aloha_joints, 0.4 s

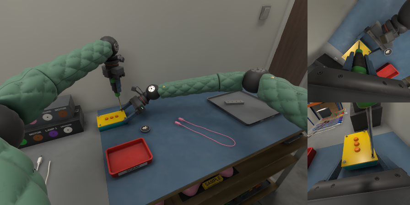R joints 94 34 -102 86 -33 33 -63, 911 25 33, 13 87 -47, 99 -15 0, 100. L joints 104 18 -92 67 101 -97 -19, 947 28 178, 0 0 -100, -92 -38 0, 29. Torso joints 455. Base. Camera 267 210 487, 74 -44 -51, -53 -85 -4
[1.811, 0.322, -1.608, 1.167, 1.757, -1.686, -0.325, 0.27, 1.632, 0.597, -1.784, 1.504, -0.582, 0.581, -1.108, 0.91, 0.455, 0.000, 0.000, 0.000]

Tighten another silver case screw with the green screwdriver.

[1.802, 0.318, -1.598, 1.160, 1.745, -1.697, -0.481, 0.09, 1.632, 0.598, -1.782, 1.504, -0.582, 0.582, -1.110, 0.80, 0.455, 0.000, 0.000, 0.000]
